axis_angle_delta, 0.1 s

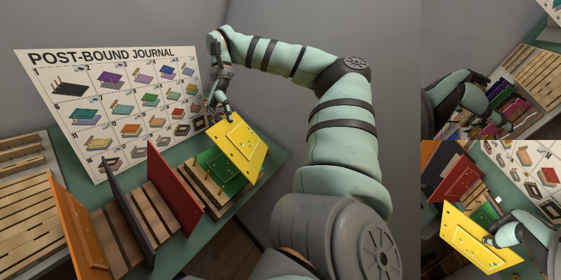R 391 -357 180, -95 9 -30, 31 34 -89, 0, tips 14 36 104, 18 46 106, 4 45 105. L 430 270 234, 0 0 -100, -100 0 0, 81, tips 13 10 103, 18 -89 104, 3 -90 105. Base. Head -44 32. Camera 223 -63 412, 41 -59 -69, -66 -72 22

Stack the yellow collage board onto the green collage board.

right position: 0.1 -1.3 -2.1; rotation: -0.58 0.54 -0.62 8.9; thumb: 0.3 2.3 -1.2; index: -0.2 -1.5 -0.6; middle: 0.0 -0.8 -0.4
left position: 0.0 0.0 0.0
base: 0.0 0.0 0.0
